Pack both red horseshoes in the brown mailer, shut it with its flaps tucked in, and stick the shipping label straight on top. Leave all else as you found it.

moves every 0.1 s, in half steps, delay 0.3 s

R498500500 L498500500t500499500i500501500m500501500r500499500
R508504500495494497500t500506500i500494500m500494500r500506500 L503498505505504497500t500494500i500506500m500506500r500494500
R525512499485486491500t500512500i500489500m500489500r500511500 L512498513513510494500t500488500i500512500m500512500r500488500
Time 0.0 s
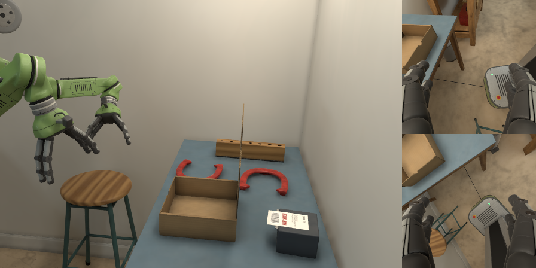C520 R417603472529596504444520420126t518426647i518574647m482574647r482426647e334582460 L420622562509561421401510496126t518574647i518426647m482426647r482574647e352571568

R536520501480482488500t500511500i500489500m500489500r500511500 L518498520520516492500t500489500i500511500m500511500r500489500
R541522500478480487500t500509499i500490499m500490499r500510499 L521498527524520491500t500491500i500511500m500511500r500489500
R543520500476480485500t500506500i500489500m500489500r500511500 L523498529527522489500t500494500i500511500m500511500r500489500
R546518505477478483500t500505500i500489500m500489500r500511500 L525498529527522487500t500495500i500511500m500511500r500489500
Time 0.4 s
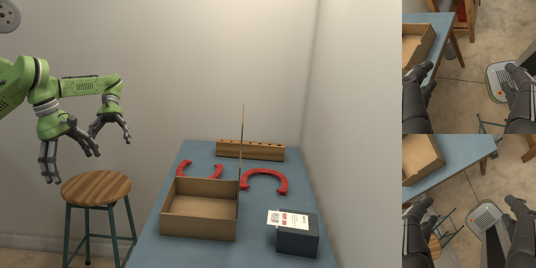C520 R422605472533594498452516414110t518437647i518563647m482563647r482437647e336584459 L422622564506567426401513503110t518563647i518437647m482437647r482563647e354570569

R549516508477478481500t500505500i500488500m500488500r500512500 L525498527527524485500t500495500i500511500m500511500r500489500
R551516510476478479500t500507500i500489500m500489500r500511500 L525496529529524485500t500493500i500511500m500511500r500489500
R553514511476478477500t500508500i500489500m500489500r500511500 L523498529529522487500t500492500i500511500m500511500r500489500
R555510513476478477500t500508500i500488500m500488500r500512500 L523498529529522487500t500492500i500511500m500511500r500489500
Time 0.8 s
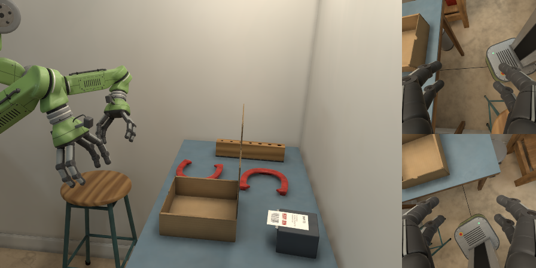C520 R433609473544589489467505406089t518445647i518550647m482550647r482450647e339587457 L428622571502580439405520523089t518555647i518450647m482450647r482550647e359571571

R554508515476478475500t500509500i500488500m500488500r500512500 L523498529529524487500t500491500i500511500m500511500r500489500
R554506517477478473500t500509500i500488500m500488500r500512500 L523498529529524487500t500491500i500505500m500505500r500495500
R554506517479480473500t500509500i500488500m500488500r500512500 L523498529529522485500t500492500i500505500m500505500r500495500
R552502516479480473500t500511500i500489500m500489500r500511500 L523498529529522485500t500494500i500501500m500501500r500499500
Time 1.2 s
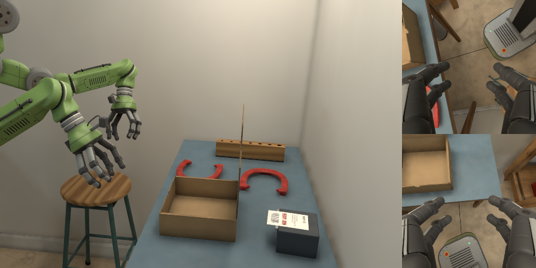C520 R445612475560578482482491402065t518455647i518536647m482536647r482464647e342590456 L433622578501590457412521543066t518545647i518463647m482463647r482537647e363572571

R552500516477480473500t500512500i500494500m500494500r500506500 L523498529529524487500t500492499i500515497m500515497r500485497
R550498514477480473500t500512500i500496500m500496500r500504500 L523498529529524487500t500498500i500501500m500501500r500499500
R550496514479482473500t500501499i500497499m500497499r500503499 L523500529529522487500t500495499i500505499m500505499r500495499
R548494514479482473500t500508497i500485495m500485495r500515495 L523500529529522485500t500499500i500494501m500494501r500506501
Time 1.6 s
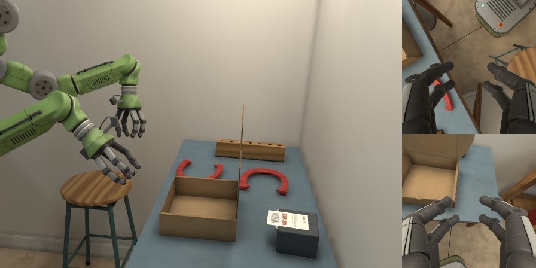C520 R459612479578560480495475403037t518471647i518523647m482523647r482477647e344593456 L439623586505598479425517564045t518534647i518473646m482473646r482527646e366575571

R546492513477480473500t500504500i500499500m500499500r500501500 L523498529527524485500
R545490511477480473500t500503501 L521498527527524487500
R545488509477480473500t500502501 L521500529529522487500
R546488507477480473500 L523500529529522485500
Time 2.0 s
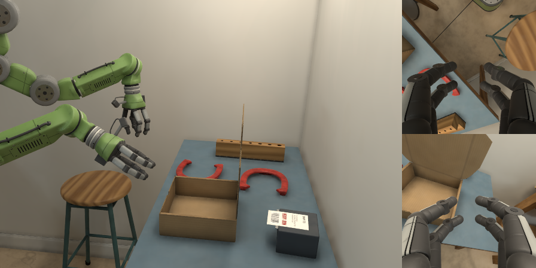C520 R470610483590541484502459409023t518478646i518516645m482516645r482484645e346595457 L445623592512599497439510579047t518532646i518469647m482469647r482531647e366580570

R543486509476478475500 L523500529529524485500
R543486509474478477500 L521500529529524487500
R541484508474478478500 L521500529529524487500
R541484508476478479500 L521500529529524485500
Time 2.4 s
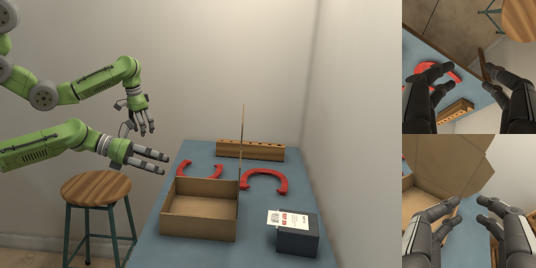C520 R479608485597524491505446416025t518479646i518520647m482520647r482480647e348596459 L449623598521597513452499587048t518532646i518468647m482468647r482532647e365584568

R541482508475476481500 L521500529529522485500
R539484510474474485500 L519502528527522487500
R533484509476476487500 L516500524523518488500
R525486507482482490500 L511500516516512491500
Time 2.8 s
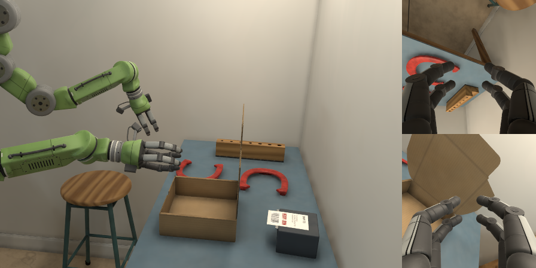C520 R488604487600509504509430429025t518479646i518520647m482520647r482480647e352597462 L455623605534590528466484593048t518532646i518468647m482468647r482532647e363588567

R519488506485484491500 L508500512511510494500
R519486506485484493500 L504500509511508496500
R521482506481482492500 L503498507507504495500
R524478511479478492500e548424505 Le496504499
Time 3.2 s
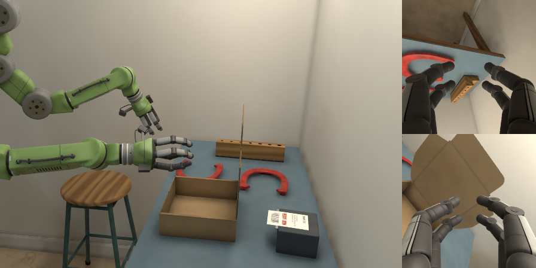C520 R495601489598502519513419443025t518479646i518520647m482520647r482480647e358591463 L458623610543583535476473593048t518532646i518468647m482468647r482532647e360590566

R528478514477474493500
R528478514474472495500 L498498498500500500500
R524478513472470497500 L498500498
R520476512472470497500e544472494
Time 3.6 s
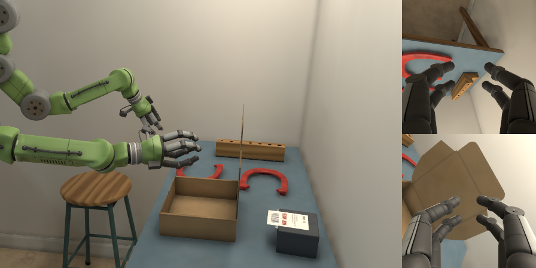C520 R500598492595501532515411457025t518479646i518520647m482520647r482480647e367575464 L459623611545582536477471593048t518532646i518468647m482468647r482532647e359591566

R514472511474472499500e536486493
R510472510473472501500e532488492
R506470509471472500500e534490492
R504472509472472498500e534496492 Le504502501
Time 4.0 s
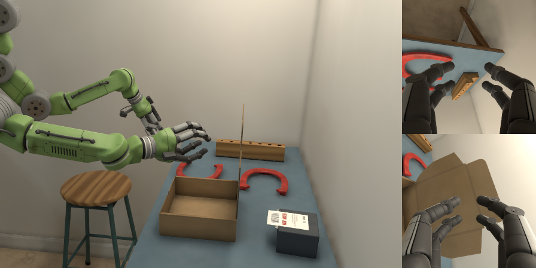C520 R504593495586507550520404479025t518479646i518521647m482521647r482479647e376568463 L459623610544582536477471593048t518532646i518468647m482468647r482532647e359592566

R502470509472472498500e534494492 Le502498500
R501468506469474500500e536482493
R495468505469474500500e534484494 Le500494500
R491466504469474500500e531482496
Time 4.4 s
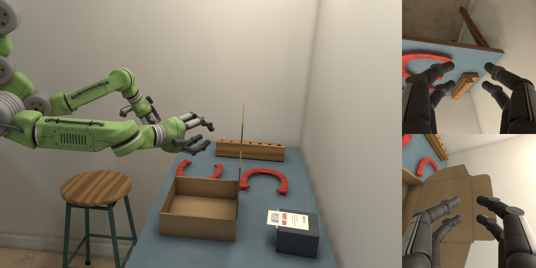C520 R506588498574518564521402504025t518479646i518521647m482521647r482479647e382567462 L459623610544582536477471593048t518532646i518468647m482468647r482532647e360592566

R489466504469476500500e531478496
R489462504467476500500e533482498 Le502496500
R487460502467476500500e533482498
R486460499467478500500e529478500
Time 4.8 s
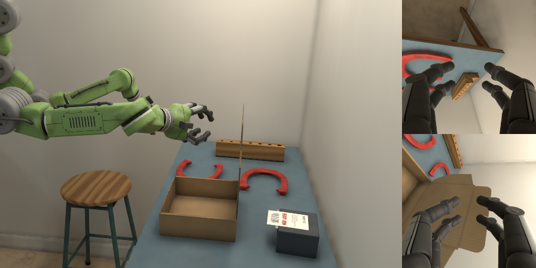C520 R504582499562534571518406529025t518479646i518521647m482521647r482479647e388563461 L459623610544582536477471593048t518532646i518468647m482468647r482532647e359591566

R482460498468478498500e527478499
R482458496466478497500e526474501
R483454495466480495500e530476504 Le502498500
R483450493466482495500e527474505
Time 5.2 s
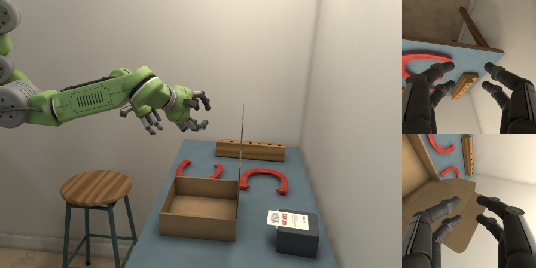C520 R501573499550552569509417556025t518479646i518521647m482521647r482479647e394559461 L459623610544582536477471593048t518532646i518468647m482468647r482532647e359591566

R481452492464482495500e525472507
R481450492464482495500e529474508 Le502498500
R482450490467484493500e527474509
R484446489469486492500e522474511
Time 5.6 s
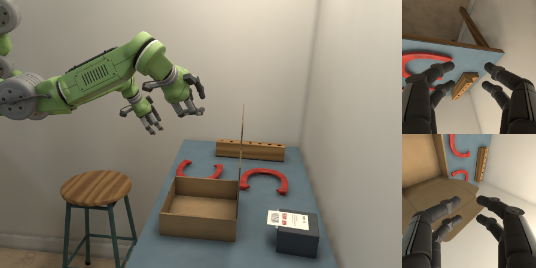C520 R497564497543567560498434575025t518479646i518521647m482521647r482479647e399554461 L459623610544582536477471593048t518532646i518468647m482468647r482532647e359590566

R484444489469486490500e520474510
R484444489469488490500e516470511
R486444489469488490500e518470514
R486444489469488490500e520474514
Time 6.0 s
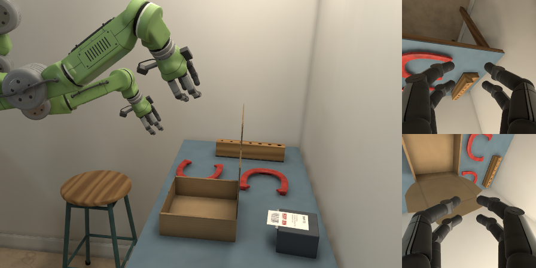C520 R495555494542576549487451586025t518479646i518521647m482521647r482479647e403549463 L459623610544582536477471593048t518532646i518468647m482468647r482532647e359590566

R489462492479492492500
R495482497491496496500
hold
L498498500
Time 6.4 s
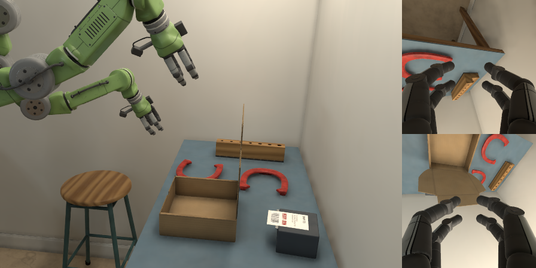C520 R492544492545581537478470593025t518479646i518521647m482521647r482479647e406544466 L459623610544582536477471593048t518532646i518468647m482468647r482532647e359591566

hold
hold
R496500499
R494498499 L496498499
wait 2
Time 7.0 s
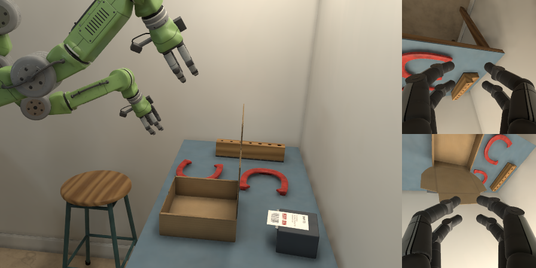C520 R492544492544582536477471593025t518479646i518521647m482521647r482479647e406543466 L459623610544582536477471593048t518532646i518468647m482468647r482532647e359591566

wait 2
B505501498
B512502494
B520503490
B526504487
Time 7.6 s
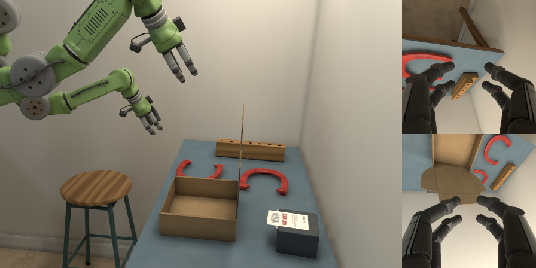C520 R492544492544582536477471593025t518479646i518521647m482521647r482479647e406543466 L459623610544582536477471593048t518532646i518468647m482468647r482532647e359591566

B534505483
B540506480
B545506478
B548507476
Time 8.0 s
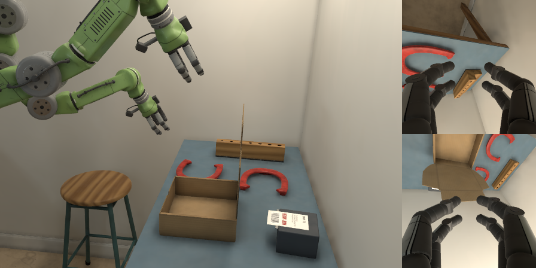C520 R499544489546582535480471594025t518479646i518521647m482521647r482479647e415543466 L470623609546582535480471594048t518532646i518468647m482468647r482532647e372591568

B552507474
R496498499 B554507473
B556507472
B556508472
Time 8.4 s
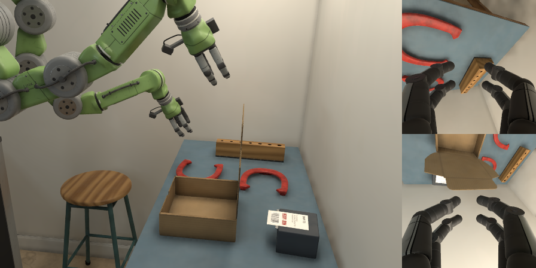C520 R517544484548582532486471595025t518479646i518521647m482521647r482479647e431543466 L496623605548582532486471595048t518532646i518468647m482468647r482532647e395591571

B556508472
B553507474
B550507475
R492498498 B547507477
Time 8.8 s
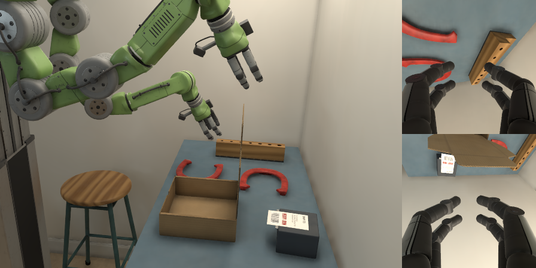C520 R538544475550582528494471596025t518479646i518521647m482521647r482479647e450543465 L526623598550582528494471596048t518532646i518468647m482468647r482532647e423591572

B542506479
B536505482
B530504484
B524504488
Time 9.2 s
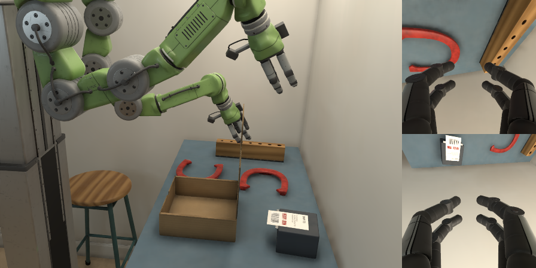C520 R555544466552582524501471596025t518479646i518521647m482521647r482479647e466543462 L552623589552582524501471596048t518532646i518468647m482468647r482532647e446591571

B517503492
B509501496
hold
hold
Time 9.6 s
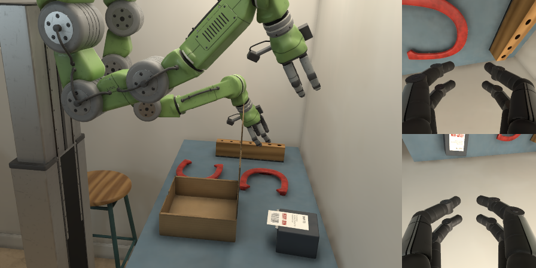C520 R565544460553582522505471596025t518479646i518521647m482521647r482479647e474543460 L568623583553582522505471596048t518532646i518468647m482468647r482532647e459591570

hold
hold
hold
hold
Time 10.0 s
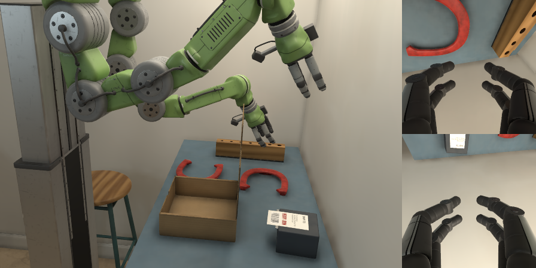C520 R565544460553582522505471596025t518479646i518521647m482521647r482479647e475543460 L568623583553582522505471596048t518532646i518468647m482468647r482532647e459591570

hold
hold
hold
L500508502503500507500
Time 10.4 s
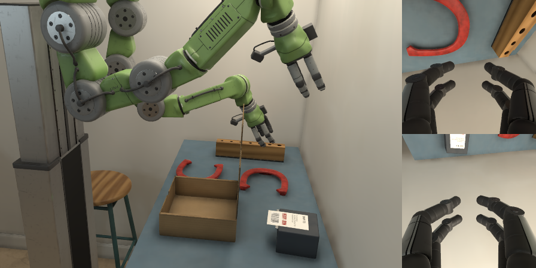C520 R566544459553582522505471596025t518479646i518521647m482521647r482479647e475543460 L569623583553582522505471596048t518532646i518468647m482468647r482532647e460591570

L507522505503500515500
L512536511506500524500
L515546515508500530500
L513550515509500535500
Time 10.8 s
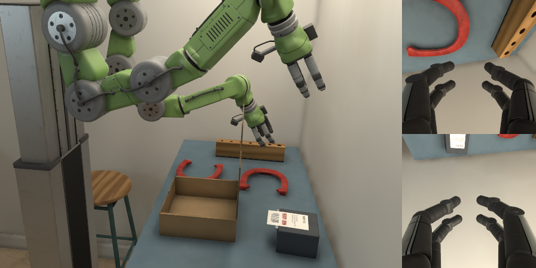C520 R565544459553582522505471596025t518479646i518521647m482521647r482479647e475543460 L569625583549584523507470595048t518532646i518468647m482468647r482532647e463590570

L512550513508500534500
L506552509508502534500
L505550507508502532500
L501540504507500526500
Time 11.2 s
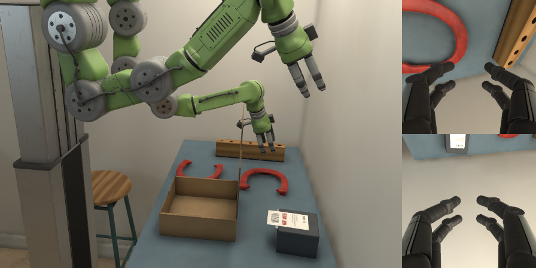C520 R566544459553582522505471596025t518479646i518521647m482521647r482479647e475543460 L571635586531591527513467594048t518532646i518468647m482468647r482532647e477586569

L500530502506500520500
L498516500
L498504500
L498498502500500500500
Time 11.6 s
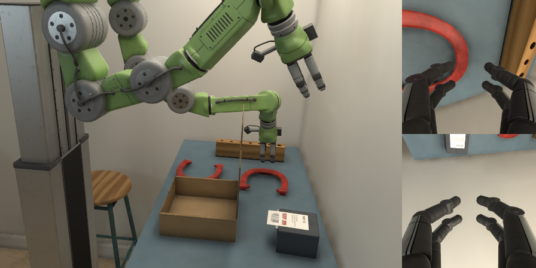C520 R565544459553582522505471596025t518479646i518521647m482521647r482479647e475543460 L572646587510594533522466591048t518532646i518468647m482468647r482532647e489581569

hold
hold
L495522503
L493542505
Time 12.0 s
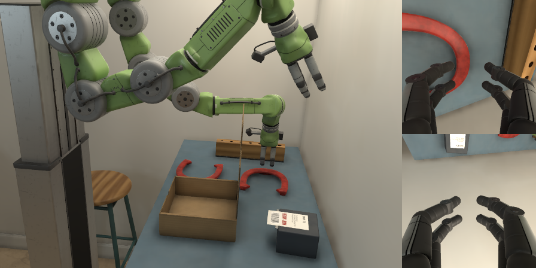C520 R565544459553582522505471596025t518479646i518521647m482521647r482479647e475543460 L572646587508594533522466591048t518532646i518468647m482468647r482532647e490580569

L493546505
L497538504
L495532503
L496528501t500497500i500503500m500503500r500497500
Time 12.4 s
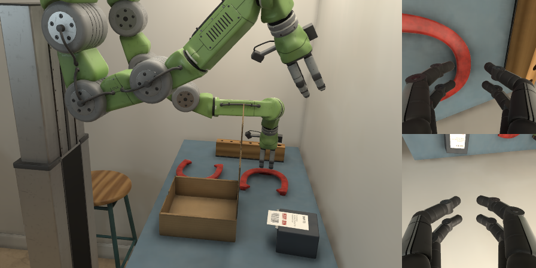C520 R565544459553582522505471596025t518479646i518521647m482521647r482479647e475543460 L571652588508594533522466591048t518532646i518468647m482468647r482532647e490581569

L498520500t500495500i500505500m500505500r500495500
L498514500t500495500i500505500m500505500r500495500
L498506500t500495500i500505500m500505500r500495500
L498504500t500495500i500505500m500505500r500495500
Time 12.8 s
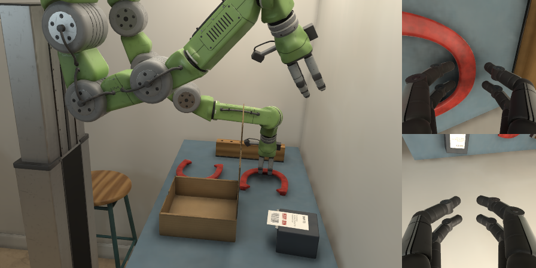C520 R565544460553582522505471596025t518479646i518521647m482521647r482479647e475543460 L571659589508594533522466591046t518531646i518469647m482469647r482531647e491582569

Lt500495500i500505500m500505500r500495500
L498504502t500495500i500505500m500505500r500495500
Lt500495500i500505500m500505500r500495500
Lt500499500i500501500m500501500r500499500
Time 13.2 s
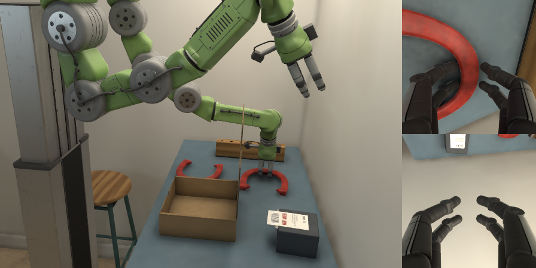C520 R565544459553582522505471596025t518479646i518521647m482521647r482479647e475543460 L571661588508594533522466591031t518523646i518477646m482477646r482524647e491581569

L496504501t500489496i500516494m500516494r500483494
L496506501t500478490i500531485m500532485r500468485
Lt500470485i500541477m500541477r500459476
Lr500461478
Li500539478
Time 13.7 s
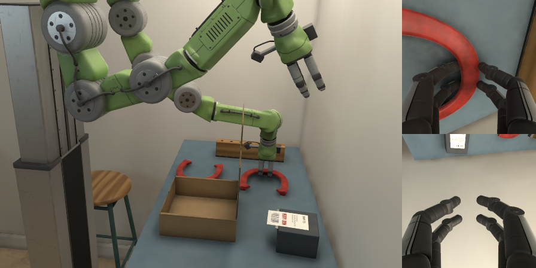C520 R565544459553582522505471596025t518479646i518521647m482521647r482479647e475543460 L571661588509594533522465591025t518521646i518479646m482479646r482521646e491582569

L496502499t500473487
L496500499
L496490499
L496474501
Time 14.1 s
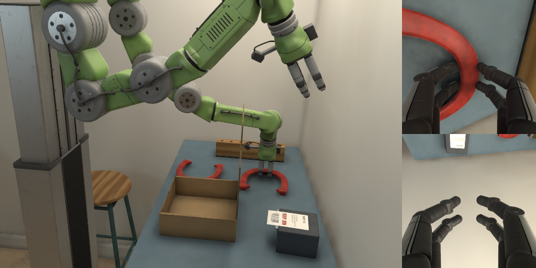C520 R565544459553582522505471596025t518479646i518521647m482521647r482479647e475543460 L571661589509593535522464591023t519519645i518480646m482480646r482519645e491582569

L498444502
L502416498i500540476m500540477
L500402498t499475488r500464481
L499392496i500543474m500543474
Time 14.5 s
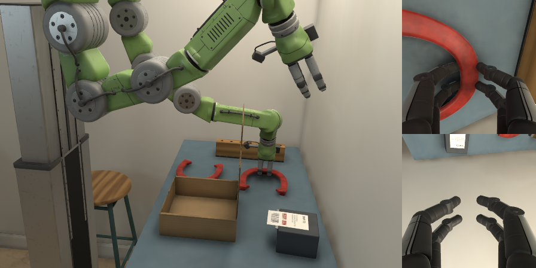C520 R566544460553582522505471596025t518479646i518521647m482521647r482479647e475543460 L571658589508594535522465591024t519518645i518478647m482479647r482518645e489582569

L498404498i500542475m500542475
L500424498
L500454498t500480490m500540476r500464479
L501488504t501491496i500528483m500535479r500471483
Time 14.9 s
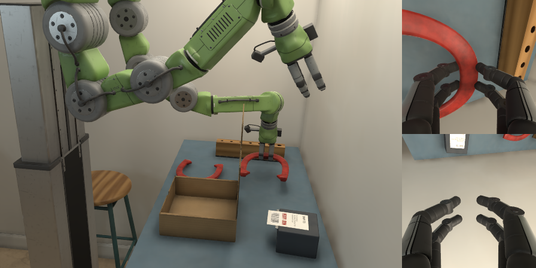C520 R565544460553582522505471596025t518479646i518521647m482521647r482479647e475543460 L571638588509593535522464591011t518509641i518482646m482481646r482516645e487580569

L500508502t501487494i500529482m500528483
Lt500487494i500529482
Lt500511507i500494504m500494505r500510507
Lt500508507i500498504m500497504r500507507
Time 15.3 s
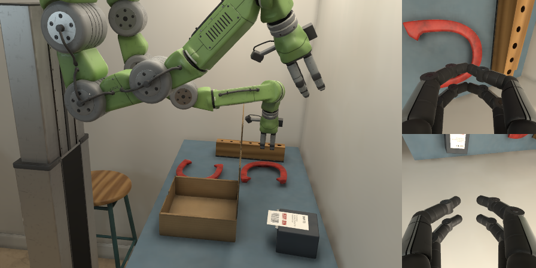C520 R565544460553582522505471596025t518479646i518521647m482521647r482479647e475543460 L571634589509594533522465591000t519503639i518494643m482494642r482503640e488578569

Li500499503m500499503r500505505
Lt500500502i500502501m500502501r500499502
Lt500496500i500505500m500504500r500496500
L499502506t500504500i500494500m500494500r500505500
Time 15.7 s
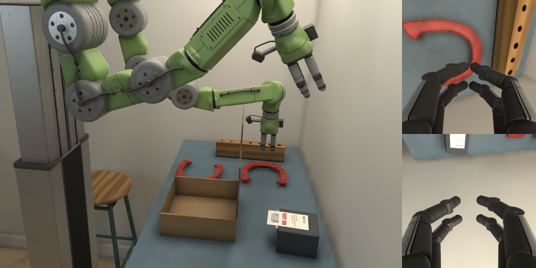C520 R565544459553582522505471596025t518479646i518521647m482521647r482479647e475543460 L571635589508594533522466591004t518511646i518491646m482491646r482510646e488578569

L502510521500498500500t500511500i500487500m500487500r500512500
L504522542500496500500t500516500i500482500m500482500r500517500
L504532564500494500500t500517500i500481500m500481500r500519500
L504538572500494500500t500513500i500486500r500514500
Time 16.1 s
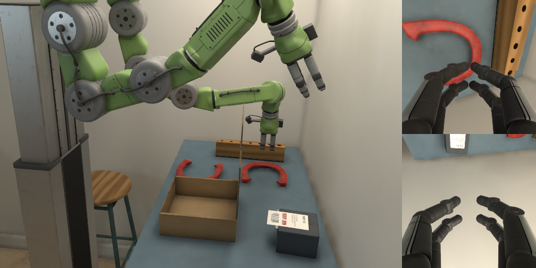C520 R565544459553582522505471596025t518479646i518521647m482521647r482479647e475543460 L572636590508594533522466591010t518514646i518488647m482487646r482512646e489578570

L501542555500494500500t500507500m500492500
L498538530500496498500
L496522509
hold
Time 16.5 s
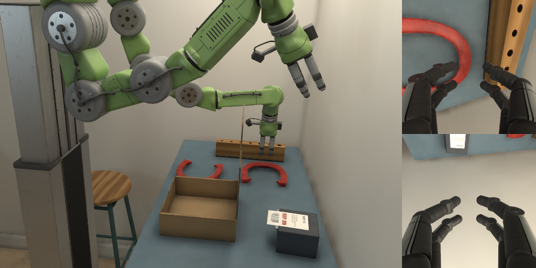C520 R565544460553582522505471596025t518479646i518521647m482521647r482479647e475543460 L573644603506594533518466592046t518531647i518470647m482469646r482531647e492578575

hold
hold
hold
L498520500
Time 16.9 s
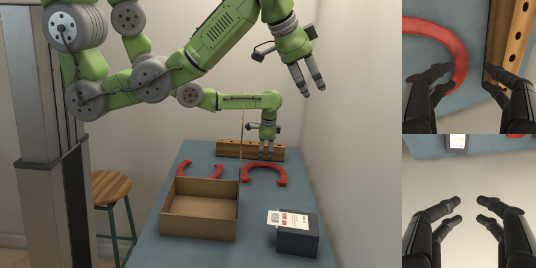C520 R565544459553582522505471596025t518479646i518521647m482521647r482479647e475543460 L573647604506594534517466592048t518532647i518468647m482468646r482532647e492579575

L498542500
L496546499
L496540499
L496532499
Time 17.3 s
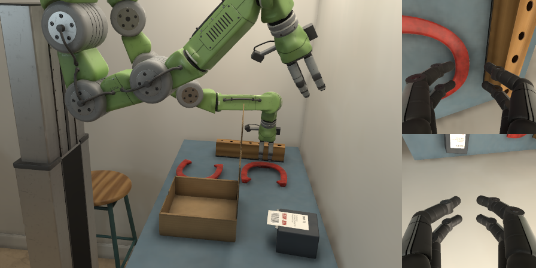C520 R565544460553582522505471596025t518479646i518521647m482521647r482479647e475543460 L573651604506594534517466592048t518532647i518468647m482468646r482532647e493579575

L496526499t500497500i500503500m500503500r500497500
L498518500t500495500i500505500m500505500r500495500
L498516500500498500500t500495500i500505500r500495500
L500508500t500495500i500505500m500505500r500495500
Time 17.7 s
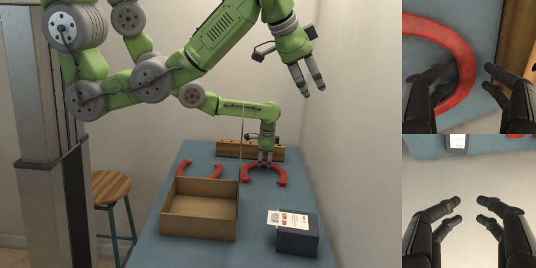C520 R565544460553582522505471596025t518479646i518521647m482521647r482479647e475543460 L572659604506594534517466592047t518531647i518469647m482469646r482531647e494579575

Lt500495500i500505500m500504500r500495500
Lt500495500i500504500m500504500r500495500
L497504504t500495500i500504501m500504501r500495500
L498504502t500501500i500504501m500503501r500495500
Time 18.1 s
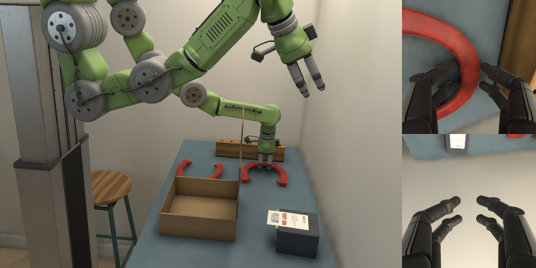C520 R565544459553582522505471596025t518479646i518521647m482521647r482479647e475543460 L573661604506594533516466593031t518524647i518477646m482476646r482524647e495579575

L496506501t500495499i500506499m500506499r500493498
Lt500483494i500522491m500522492r500477491
Lt500472487i500535481m500535482r500463480
L496506501t500470485i500539477m500539478r500460477
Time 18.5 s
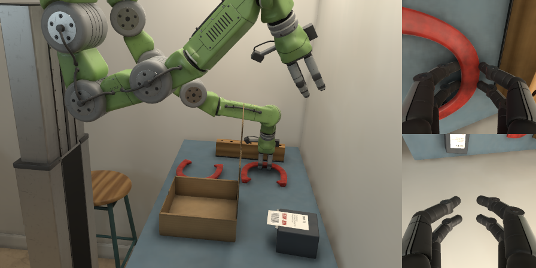C520 R565544459553582522505471596025t518479646i518521647m482521647r482479647e475543460 L573661604506594534516466593028t518523647i518479647m482479646r482522647e495579575

Lr500462479
Lt500473487
hold
L496502499
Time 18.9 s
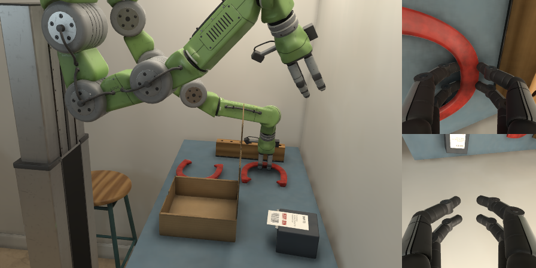C520 R565544460553582522505471596025t518479646i518521647m482521647r482479647e475543460 L573661605506594535516465592023t519519645i518481646m482480646r482519645e495579575

L496494499
L494484499
L496476499
L500468500
L500472498i500540476m500539477r500464480
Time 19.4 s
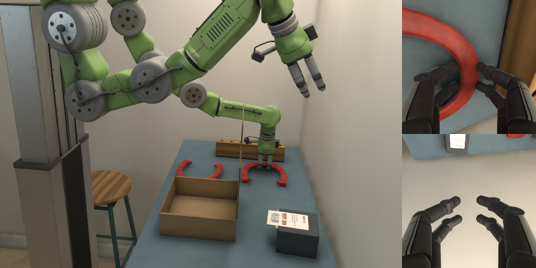C520 R566544460553582522505471596025t518479646i518521647m482521647r482479647e475543460 L572661605506594535516465592023t519519645i518480646m482480646r482519645e495579575

hold
L497482495t499475488m500541475r500464481
hold
L498488498494500501500
